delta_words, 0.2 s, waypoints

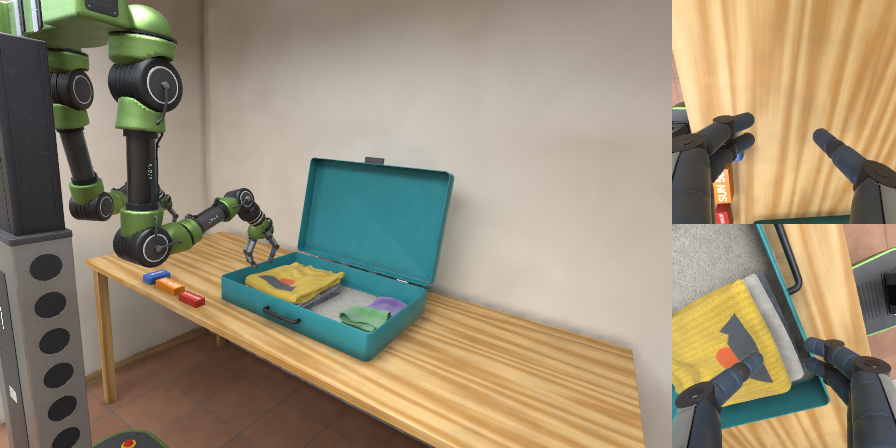R -229 438 1254, 5 100 6, -80 8 -59, 42, tips 0 -30 145, 12 29 147, -12 29 147. L -751 456 1680, 5 100 7, 59 -9 80, 60, tips 0 39 145, 12 -38 146, -12 -38 146. Base. Camera 636, 1 23 97, 100 -6 0

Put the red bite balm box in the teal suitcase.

R left 48 down 11 away 7 tipnear 1 ccw 4 tipleft 1 open 6t500497500i500503500m500503500 L right 0 open 1t500500500i500500500m500500500 B500500500
